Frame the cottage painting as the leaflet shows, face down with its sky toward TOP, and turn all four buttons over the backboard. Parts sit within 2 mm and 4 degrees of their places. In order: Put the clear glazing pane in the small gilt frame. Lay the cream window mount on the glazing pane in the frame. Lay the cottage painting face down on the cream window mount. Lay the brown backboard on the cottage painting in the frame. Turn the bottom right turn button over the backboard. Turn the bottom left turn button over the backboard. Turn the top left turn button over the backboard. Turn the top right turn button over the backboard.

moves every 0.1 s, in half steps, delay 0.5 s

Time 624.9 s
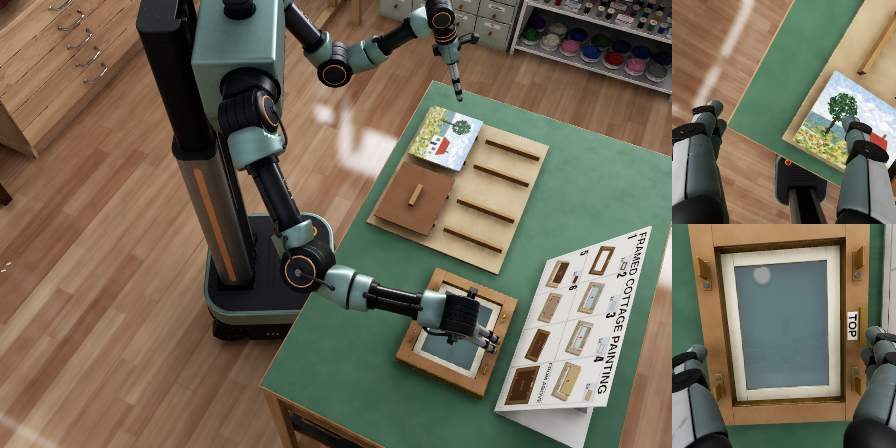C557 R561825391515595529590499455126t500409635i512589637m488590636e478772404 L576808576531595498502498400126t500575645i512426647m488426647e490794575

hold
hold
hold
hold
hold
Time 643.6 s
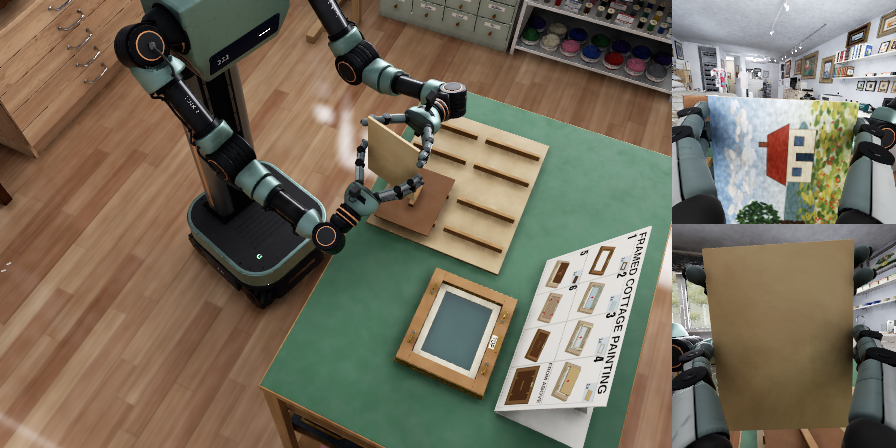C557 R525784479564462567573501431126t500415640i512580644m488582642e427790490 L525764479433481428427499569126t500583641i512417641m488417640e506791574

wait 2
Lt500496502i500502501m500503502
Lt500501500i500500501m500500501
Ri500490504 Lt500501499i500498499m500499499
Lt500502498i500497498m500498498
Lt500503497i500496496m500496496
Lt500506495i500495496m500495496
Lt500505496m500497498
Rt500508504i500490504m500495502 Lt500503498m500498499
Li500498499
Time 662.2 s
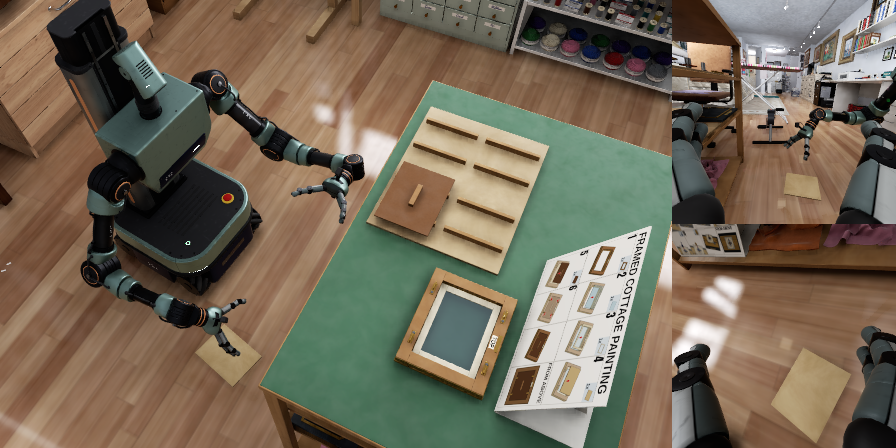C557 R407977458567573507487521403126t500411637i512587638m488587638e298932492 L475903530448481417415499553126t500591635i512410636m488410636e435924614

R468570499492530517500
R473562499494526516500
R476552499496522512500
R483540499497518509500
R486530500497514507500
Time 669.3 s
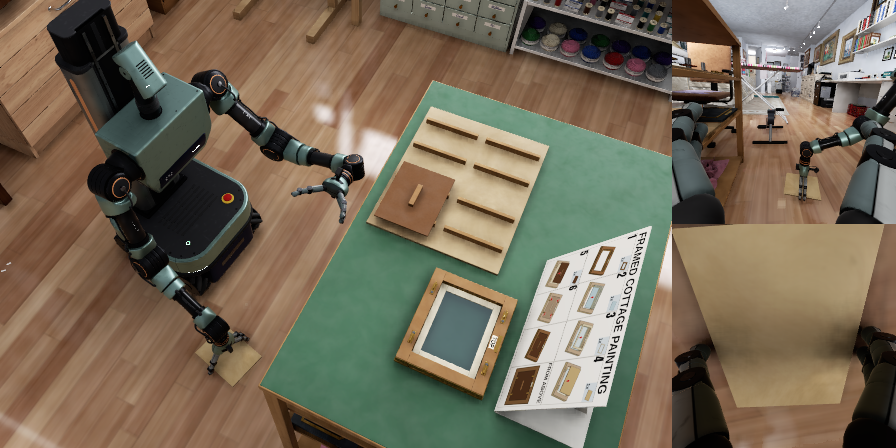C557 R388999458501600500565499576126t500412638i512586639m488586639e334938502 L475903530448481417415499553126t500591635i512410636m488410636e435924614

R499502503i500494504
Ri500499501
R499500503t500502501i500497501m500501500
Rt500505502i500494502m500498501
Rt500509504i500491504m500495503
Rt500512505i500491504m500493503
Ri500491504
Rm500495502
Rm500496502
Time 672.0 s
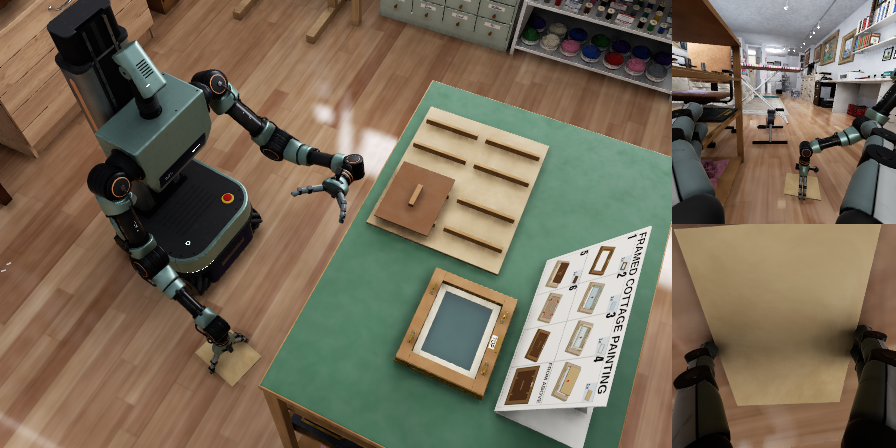C557 R388999458500600500565500576126t500418642i512581643m488582642e335938501 L475903530448481417415499553126t500591635i512410636m488410636e435924614

R498502501
R498504501
R498504501
R498498501
R498494501
R498488501
R500480500
R502476499
R500476500
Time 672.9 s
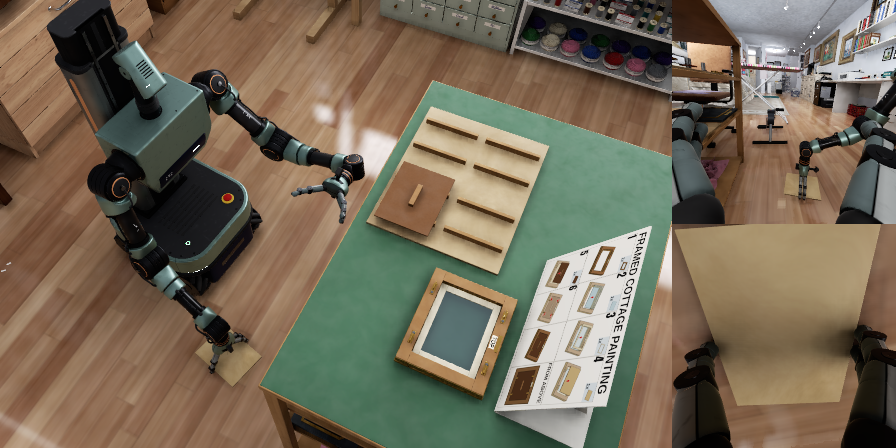C557 R388999458500600500565500576126t500419642i512581643m488582642e335938502 L475903530448481417415499553126t500591635i512410636m488410636e435924614

R500478500
R502482499
R500486500
R500490500
hold
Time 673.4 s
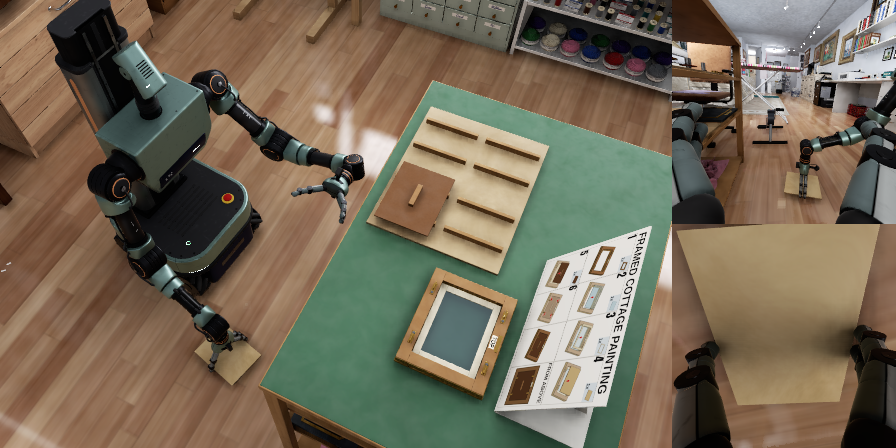C557 R388999458500600500565500576126t500419642i512581643m488582642e332939503 L475903530448481417415499553126t500591635i512410636m488410636e435924614

R500498500
hold
hold
hold
hold
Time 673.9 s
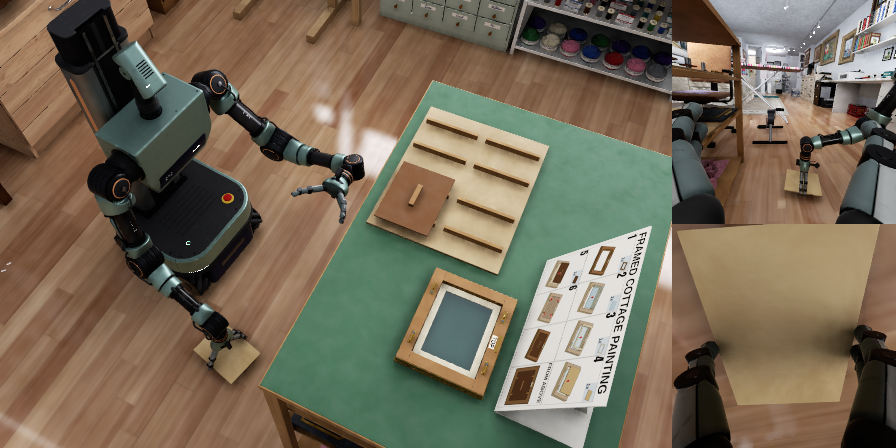C557 R388999458500600500565500576126t500419642i512581643m488582642e330939503 L475903530448481417415499553126t500591635i512410636m488410636e435924614

Ri500491504m500494502
hold
hold
hold
hold
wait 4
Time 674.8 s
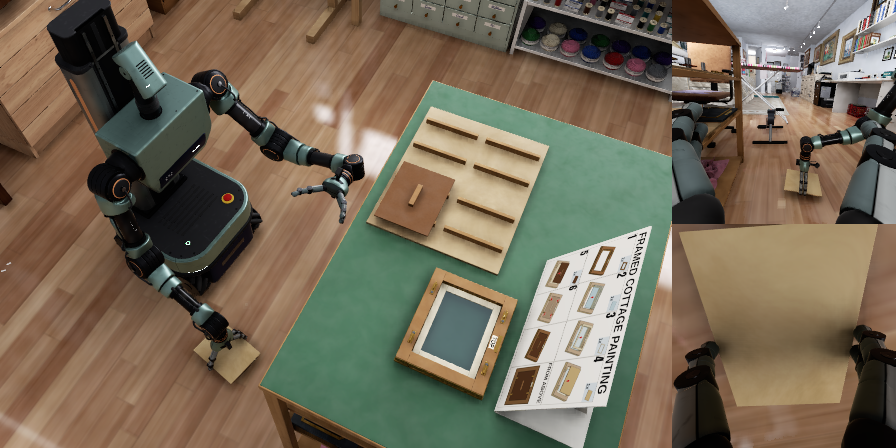C557 R388999458500600500565500576126t500419642i512581643m488581642e330939503 L475903530448481417415499553126t500591635i512410636m488410636e435924614

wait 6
R500486500
R500474500
R499466498500504500500
R500468500502512499500
R502476499503518498500
R501486497504524499500
R502488496506528501500
R502488496506530501500
R502488496504532499500
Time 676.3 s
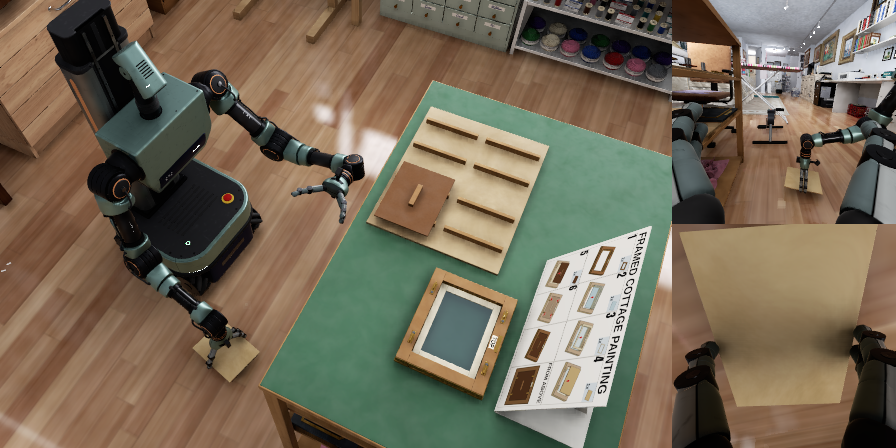C557 R388999458500600500567500575126t500419642i512581643m488581642e328939503 L475903530448481417415499553126t500591635i512410636m488410636e435924614

R502490499504532499500
R502490499504534499500
R502488499504532499500t500509504i500492503m500493503
R501488497504532499500
R502488496504532499500
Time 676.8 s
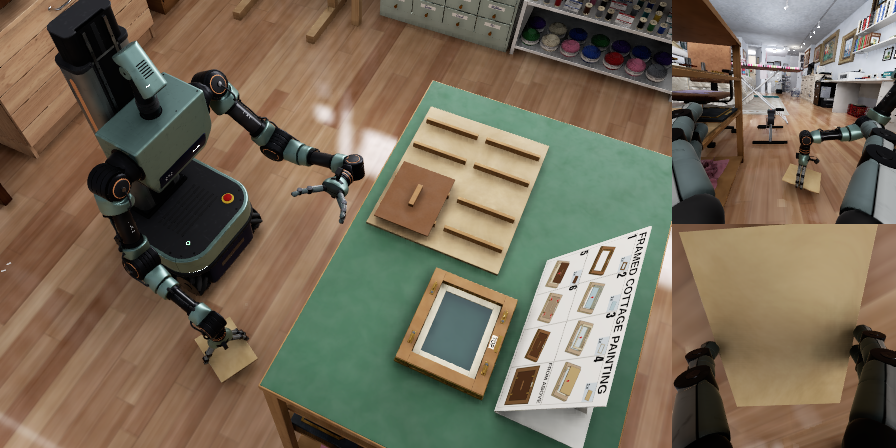C557 R388999457501600505583497556126t500419642i512581643m488581642e328939501 L475903530448481417415499553126t500591635i512410636m488410636e435924614

R502488496504532499500
R502490499504532499500t500506502i500494502m500498501
R500492500507534500500t500508504i500491504m500494503
R501492497504528499500t500498500i500493501m500490502
R501494497t500498499
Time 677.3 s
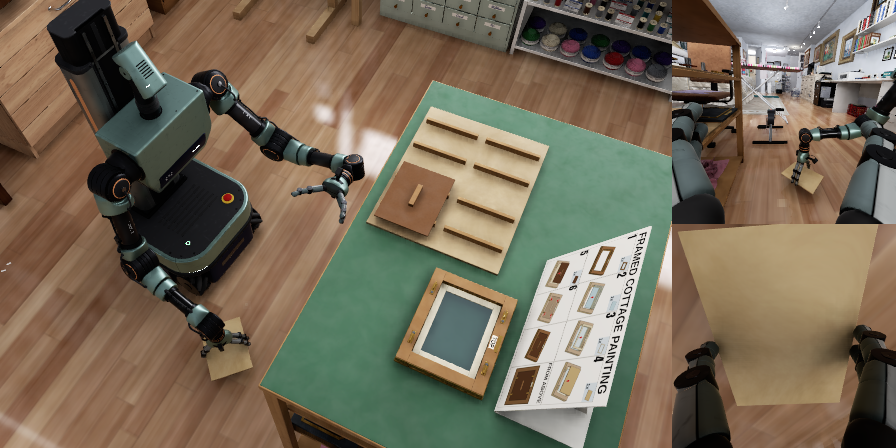C557 R389999457503600508596495528126t500419642i512580643m488581642e327938500 L475903530448481417415499553126t500591635i512410636m488410636e435924614

Rt500500498i500498499m500494500
Rt500503499i500497499m500495500
Rt500504499i500496499m500495500
Rt500505500i500496500m500494500
Rt500505500i500495500m500494500
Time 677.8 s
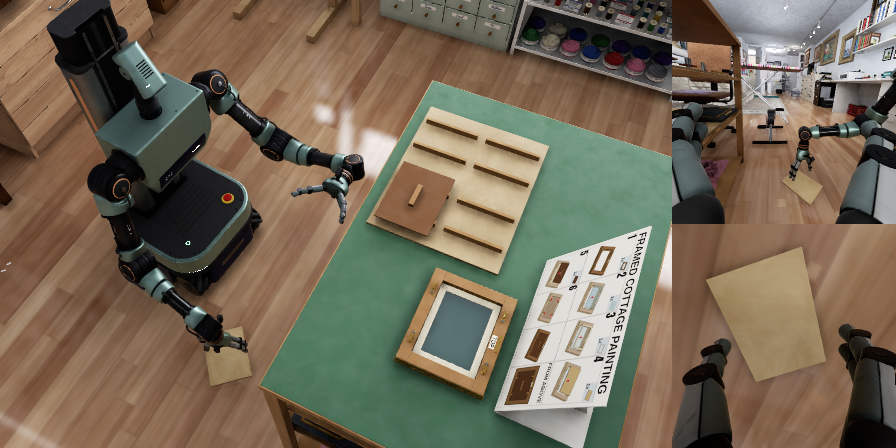C557 R389999456506599511600494500121t500429647i512567648m488568646e326938498 L475903530448481417415499553126t500591635i512410636m488410636e435924614

Rt500505500i500494500m500494500
Rt500504500m500494500
Rt500504500i500495500m500494500
Rt500504500i500494500m500494500
Rt500504500i500494500m500494500
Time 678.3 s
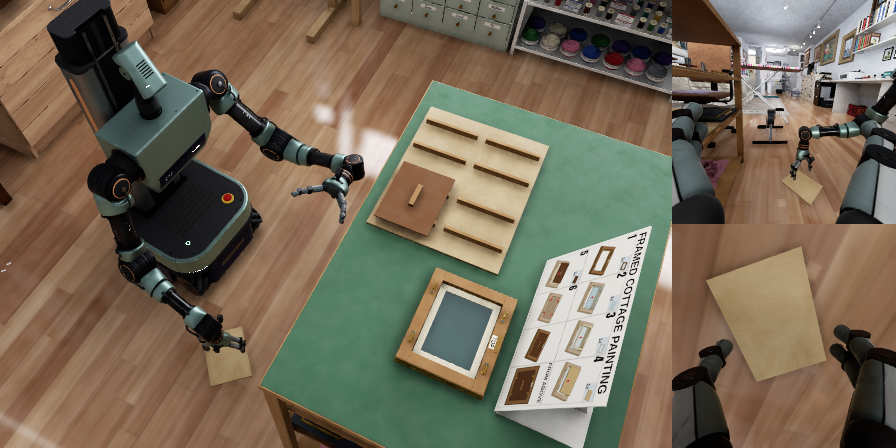C557 R389999456506599511600494501110t500434646i512562646m488559646e325938498 L475903530448481417415499553126t500591635i512410636m488410636e435924614

Rt500504500i500494500m500494500
Rt500505500i500494500m500494500
Rt500505500i500494500m500494500
Rt500505500i500494500m500495500
Rt500505500i500494500m500495500
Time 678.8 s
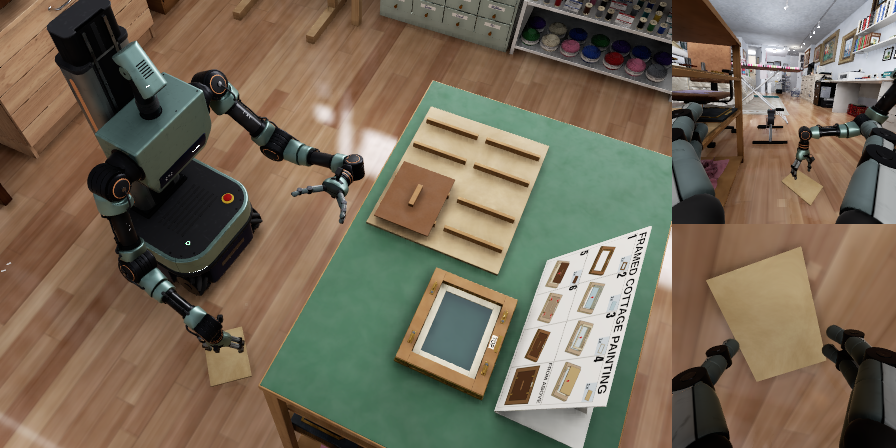C557 R389999456506599511600494501094t500441646i512553646m488550646e325938498 L475903530448481417415499553126t500591635i512410636m488410636e435924614

Rt500505500i500495500m500495500
Rt500505500i500495500m500495500
Rt500505500i500495500m500495500
Rt500505500i500495500m500495500
Rt500504500i500495500m500495500
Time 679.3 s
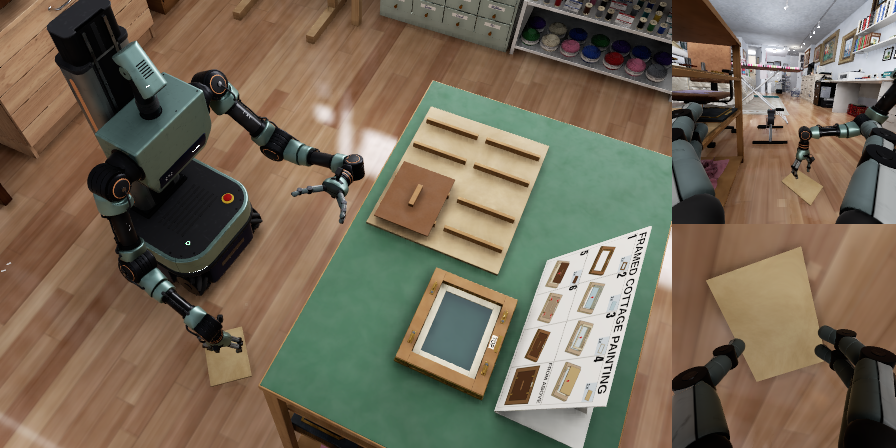C557 R389999456506599511600494501078t500448646i512544646m488542646e325938498 L475903530448481417415499553126t500591635i512410636m488410636e435924614

Rt500505500i500495500m500495500
Rt500505500i500495500m500495500
Rt500505500i500495500m500495500
Rt500505500i500495500m500495500
Rt500505500i500495500m500495500
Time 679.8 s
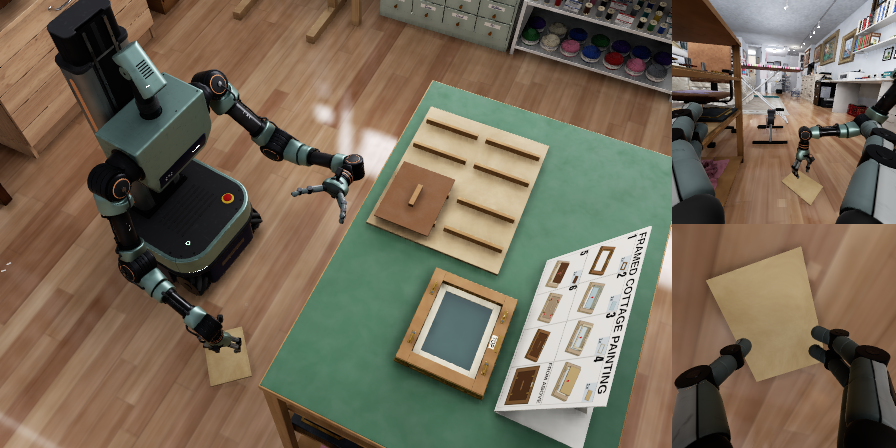C557 R389999456506599511600494501064t500455646i512537646m488535646e325938498 L475903530448481417415499553126t500591635i512410636m488410636e435924614

Rt500505500i500495500m500495500
Rt500505500i500495500m500496500 B500499501
Rt500505500i500495500m500496500 B499495504
Rt500505500i500495500m500496500 B497489508
Rt500505500i500495500m500496500 B496482512
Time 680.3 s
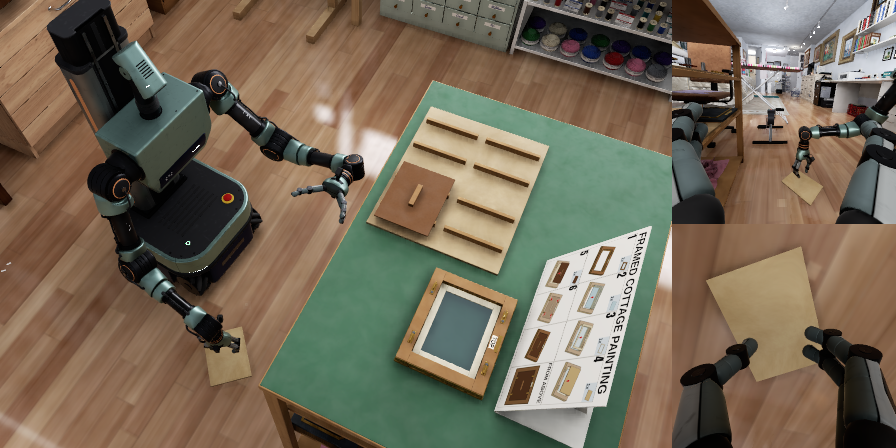C557 R389999456506599511600494501049t500462646i512530646m488528646e325938498 L475903530448481417415499553126t500591635i512410636m488410636e435924614

Rt500505500i500495500m500496500 B494475516
Rt500506500i500495500m500496500 B493470521
Rt500505500i500495500m500496500 B492464526
Rt500506500i500495500m500496500 B491458529
Rt500506500i500495500m500496500 B490453532
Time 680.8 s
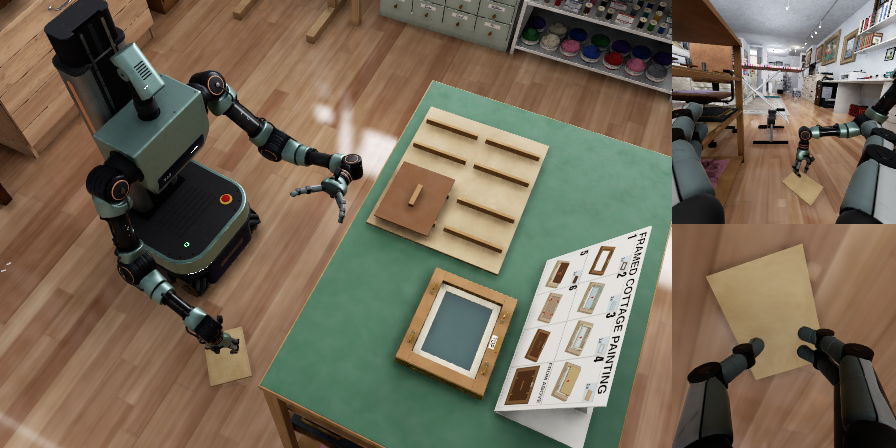C557 R389999455506599511600494502035t500470646i512522646m488522646e325938496 L473903530450481416414499552126t500591635i512410636m488410636e433924614

Rt500506500i500495500m500496500 B489449535
Rt500506500i500495500m500496500 B488444539
Rt500506500i500495500m500496500 B488439542
Rt500506500i500495500m500496500 B488436544
Rt500506500i500495500m500495500 B487433546
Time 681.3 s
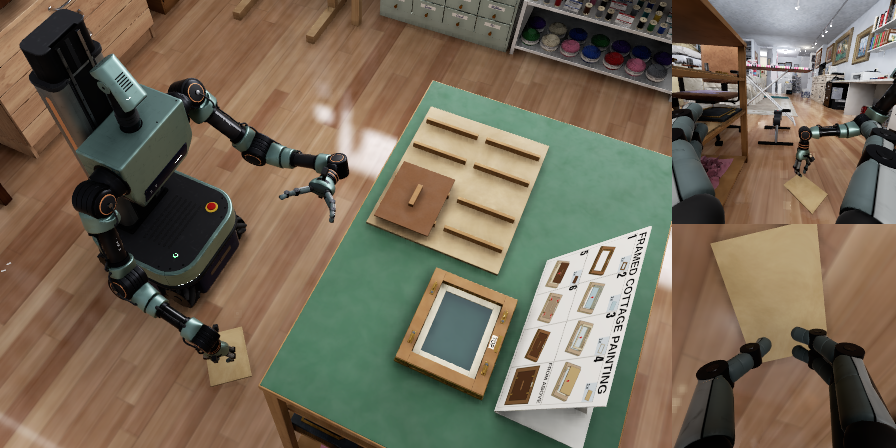C557 R388999446505599511599494511020t500478646i512515646m488516646e320938482 L464903529457481412410499544126t500591635i512410636m488410636e418924609

Rt500506500i500495500m500495500 B486433547
Rt500506500m500495500 B486429550
Rt500502499i500499499m500499499 B486429549
Rt500505498i500496499m500496499 B486427551
Rt500508497i500494498m500494498 B486427551
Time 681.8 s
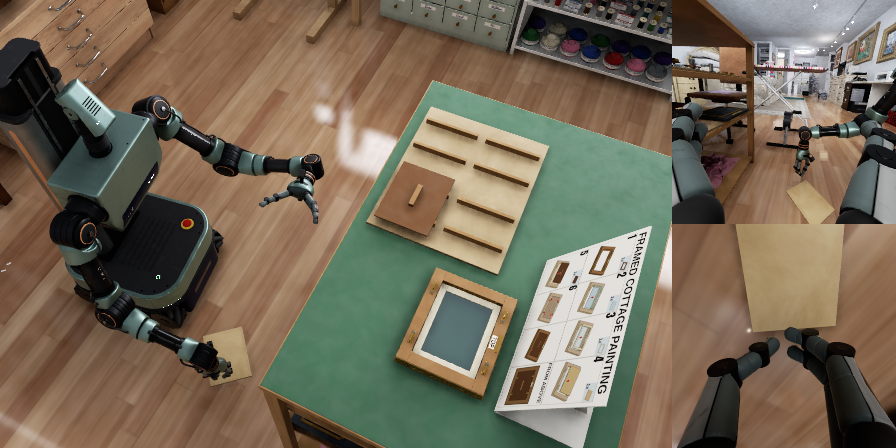C557 R387999431503599512596493526004t500487646i512508647m488510646e315938457 L450903524471481406404499529126t500591635i512410636m488410636e392924597

Rt500508497i500493498m500494498 B486427550
Rt500502499i500498499m500499500 B486430548
B486431548
B487433547
B487436544
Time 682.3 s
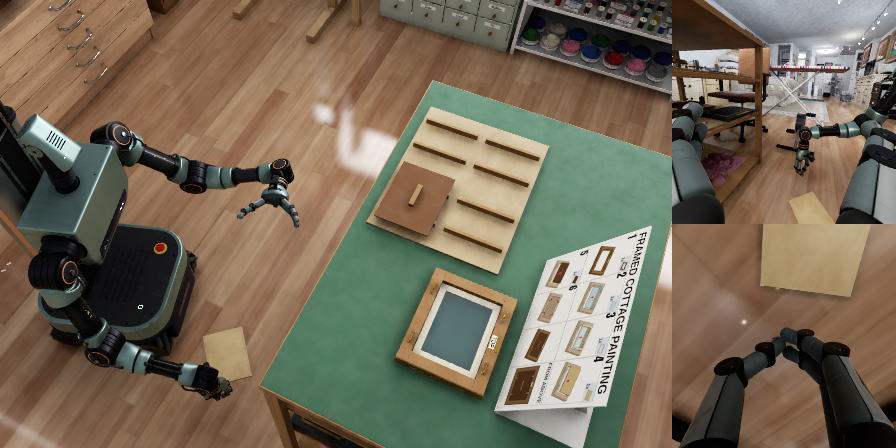C557 R389999413501599512590494544000t500494645i512504646m488505646e314938426 L434903517489481402401499511126t500591635i512410636m488410636e365924578

B488440541
B488444539
B489447538
B490453533
B491457530
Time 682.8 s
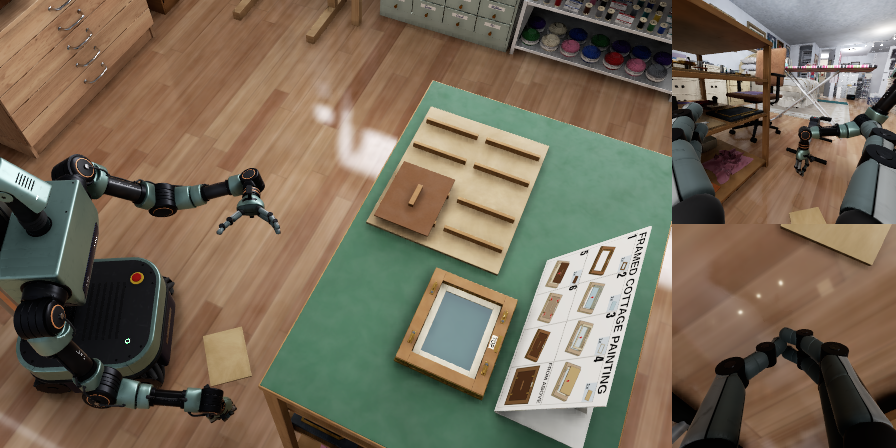C557 R395999396499599513580493559000t500494645i512503646m488504646e318938395 L420903506507481402400499493126t500591635i512410636m488410636e340924553

B492463526
B493468522
B494474518
B495481514
B497488509
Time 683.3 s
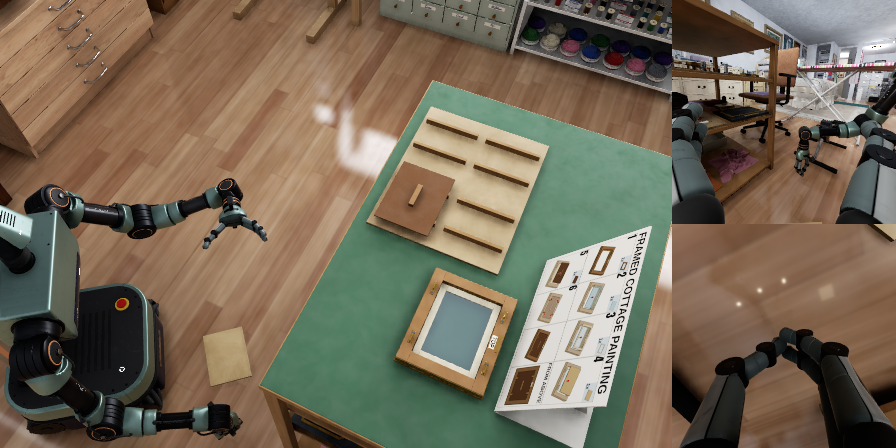C557 R401999384497599512571493570000t500494645i512503646m488504646e325938372 L411903496520481404402499479126t500591635i512410636m488410636e325924531

B499493505
hold
hold
hold
hold
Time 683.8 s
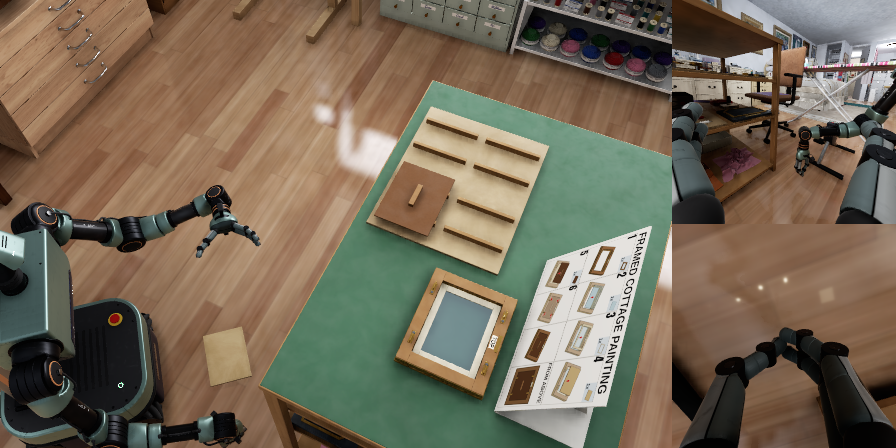C557 R405999379496599512566493575000t500494645i512503646m488504646e331938359 L407903491527481406404499472126t500591635i512410636m488410636e318924519

hold
Lt500499501i500501501m500501501
Lt500495504i500505504m500505504
Lt500489507i500511507m500511507
Lt500486509i500514509m500514509
Lt500489507i500511507m500511507
Li500507504m500507504
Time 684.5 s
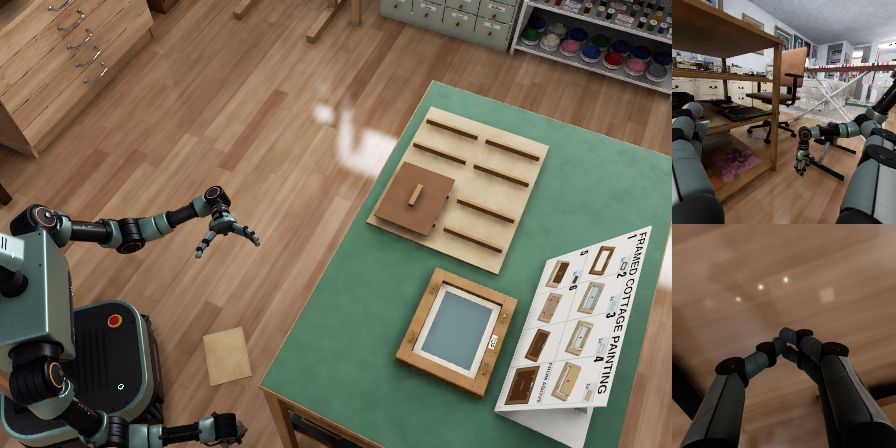C557 R405999378496599512566494575000t500494645i512503646m488504646e331938358 L407903491528481406404499472126t500591635i512410636m488410636e317924517

hold
hold
hold
Rt500498501i500503501m500503501
Rt500480507i500514505m500514505
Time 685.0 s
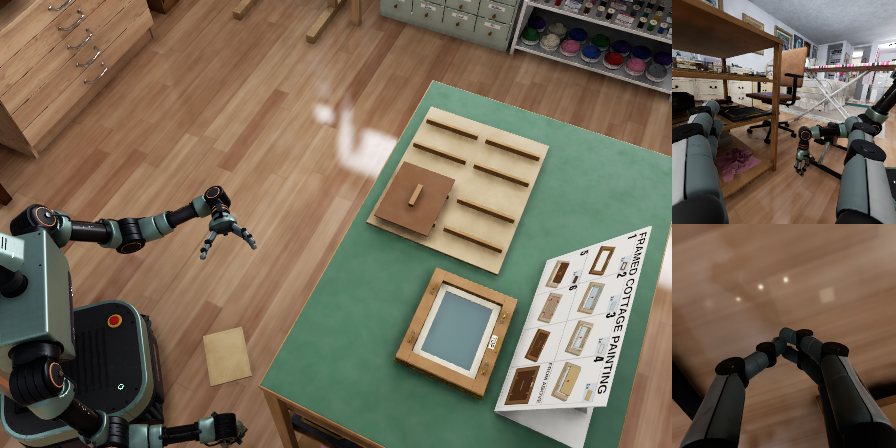C557 R405999378496599512566494575000t500494645i512503646m488504646e331938358 L407903491528481406404499472126t500577645i512424646m488424646e317924517

Rt500456507i500541506m500542507
Rt500447503i500560501m500554502
Rt500455496i500554495m500547497
Rt500473494i500532494m500528495
Rt500484494i500515495m500519494
Rt500491496i500506498m500511496
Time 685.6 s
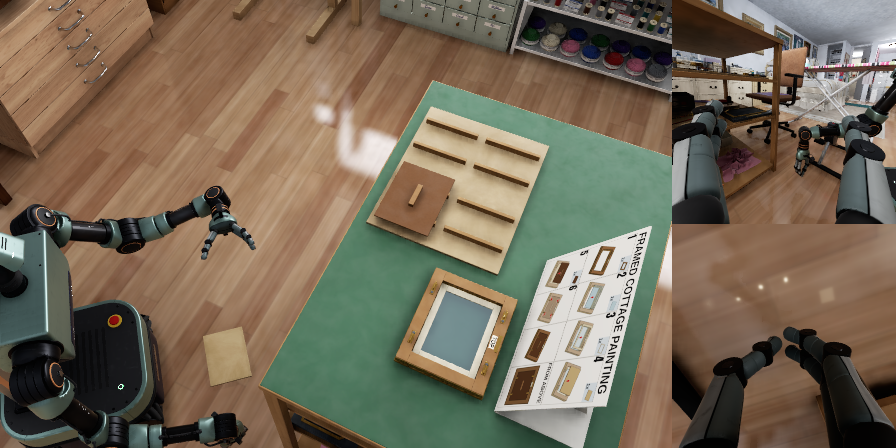C557 R405999378496599512566494575012t500483650i512512650m488513650e331938358 L407903491528481406404499472126t500575646i512426647m488426647e317924517

Rt500497498i500501499m500505498 Lt500499500i500501500m500501500
R498498506499506502500t500508499i500491499m500492499 L496508499501498504500t500491500i500510500m500509500
R496498514499514504500t500512500i500488500m500488500 L493526496505494512500t500488500i500512500m500512500
R495500519501522504500t500512500i500489500m500489500 L487544494507490519500t500490499i500511499m500511499
R493500525500526506500t500509500i500489500m500489500 L485552494508488523500t500492499i500511499m500511499
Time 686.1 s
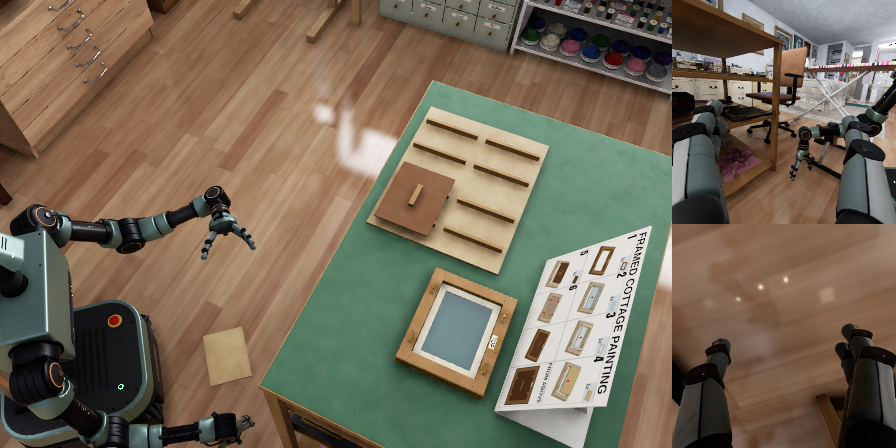C557 R405999378496599512566494575126t500427647i512572647m488570648e331938358 L407903491528481406404499472126t500575646i512426647m488426647e317924517

R494500530500530508500t500506500i500489500m500489500 L483560493509488527500t500494500i500512500m500511500
R493500533500534508500t500505500i500489500m500489500 L481568493511486530500t500494500i500513500m500513500
R493500533500536508500t500505500i500489499m500489499 L482570491512486532500t500494500i500513498m500513499
R493500535500536508500t500507499i500488494m500489494 L482570491512486532500t500493500i500512493m500512494
R493500533500536508500t500508499i500488489m500488489 L482570491513484530500t500492499i500513486m500513487
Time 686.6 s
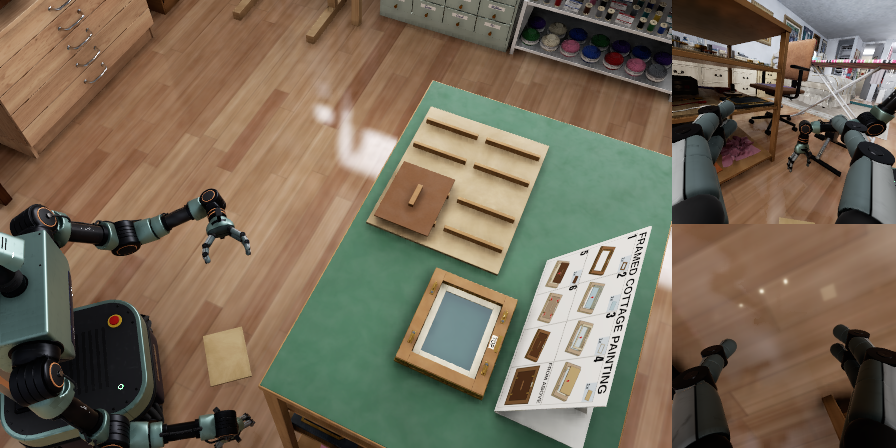C557 R404999381495599513575495566104t500439646i512560647m488560647e332938360 L405910490534488407406491467106t500563646i512440647m488439647e313927517

R491500533500536508500t500509499i500487486m500487486 L482570491513484530500t500491499i500512487m500512486
R491500533499536510500t500509495i500490489m500490489 L482572491512486532500t500491495i500504493m500509490
R491502533499536510500t500509492i500497495m500497495 L484570492510486532500t500490492i500503497m500503496
R493502535500536508500t500510488i500498498m500498498 L484570492510486532500t500490488i500503499m500502499
R493500535500536508500t500511489 L482570489512484532500t500488489i500499500
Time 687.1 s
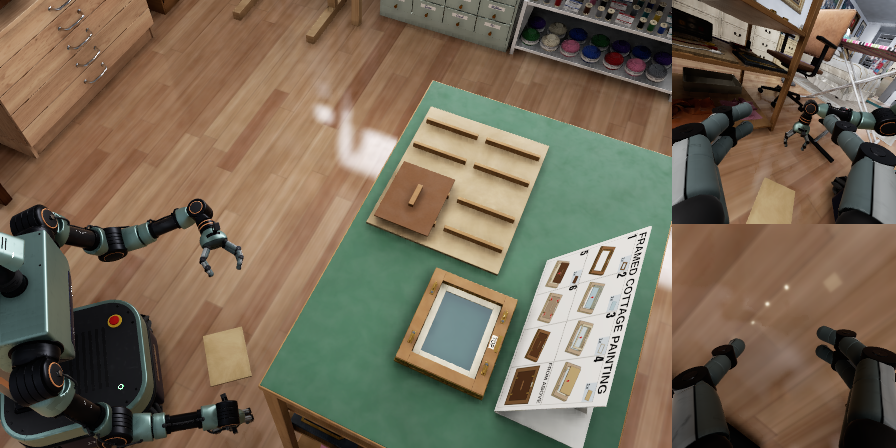C557 R403999390491599515592502539076t500448646i512541643m488541643e332939366 L401929488546509412417470453075t500553646i512460642m488460643e300934515

R493500535500536508500t500506499i500497499m500497499 L484570490513484530500t500494499i500501499m500503499
R494500531500536508500t500497504i500499500m500499500 L484568492513486530500t500503503m500501500
R493500533500536508500t500499499 L484570492512486532500t500501498i500502499
R493500535500536508500t500502494 L484572490512486532500t500498495
R491502533500536508500t500504494 L484570490512486532500t500496495i500501500
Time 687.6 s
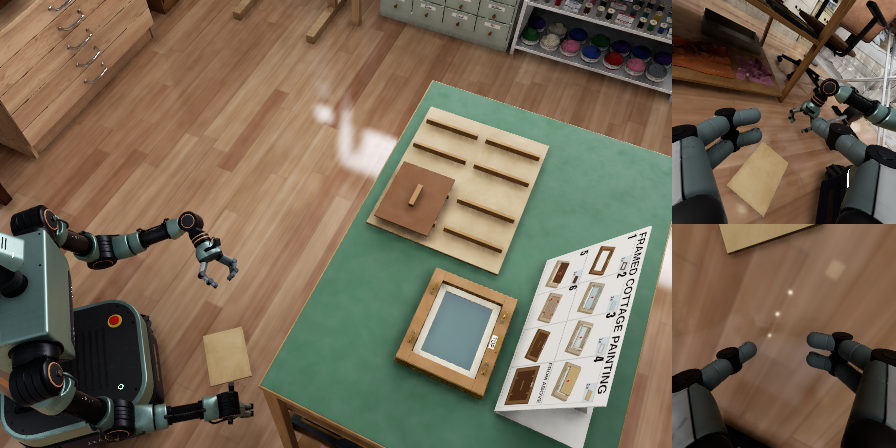C557 R401999400488598518599511506049t500464635i512530631m488530631e333939371 L396949486552533421436454438049t500536635i512470631m488470631e291938510

R491500533499536510500t500500499i500499500m500499500 L484570490512484532500t500500499i500501500m500501500
R491500533499536510500t500502499i500497499m500497499 L484572492512484532500t500498500i500503499m500503499
R493500533500536508500t500502500i500501500m500501500 L484572492513486530500t500498499i500501500m500501500
R491502535500536508500i500501500m500501500 L486572490512486532500t500498499i500499500m500499500
R491502533500534508500 L486568490512484532500
